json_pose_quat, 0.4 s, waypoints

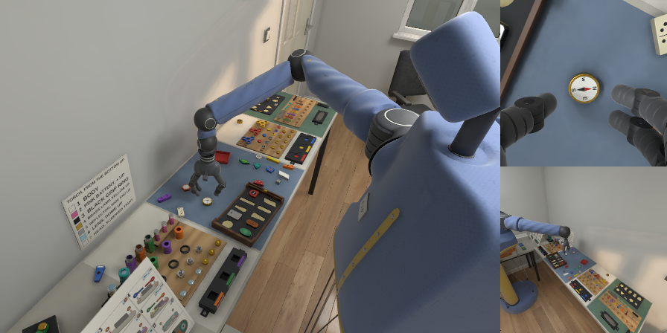R 638 -511 893, 1 0 -100, 100 6 1, 56, tips 0 -40 177, 15 38 178, -15 39 178. Base. Camera 383 504 1901, 6 -77 -63, -99 -14 7
{"arm": {"position": [0.638, -0.511, 0.893], "rotation": [0.003, 0.685, 0.728, 0.002], "gripper": 0.056, "thumb": [0.000, -0.040, 0.177], "index": [0.015, 0.038, 0.178], "middle": [-0.015, 0.039, 0.178]}, "base": [0.000, 0.000, 0.000]}

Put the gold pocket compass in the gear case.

{"arm": {"position": [0.638, -0.513, 0.882], "rotation": [0.004, 0.393, 0.920, 0.000], "gripper": 0.044, "thumb": [0.000, -0.032, 0.175], "index": [0.015, 0.032, 0.177], "middle": [-0.015, 0.032, 0.177]}}
